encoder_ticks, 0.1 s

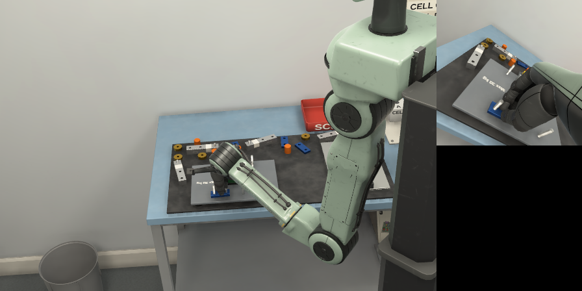R joints -8 1 117 -31 -88 48, 563 -29 59, 11 -2 -99, 68 -72 9, 0, tips 19 47 148, 30 60 148, 8 72 151, -13 52 68. Torso joints 639. Base. Camera -502 911 1222, 61 -54 -58, -70 -71 -8
1955,2060,3380,1691,1042,2598,0,19,47,148,30,60,148,8,72,151,-13,52,68,639,0,0,2048

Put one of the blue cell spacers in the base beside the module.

1954,2057,3375,1690,1051,2603,0,21,59,144,30,60,148,8,62,147,-13,51,68,639,0,0,2048
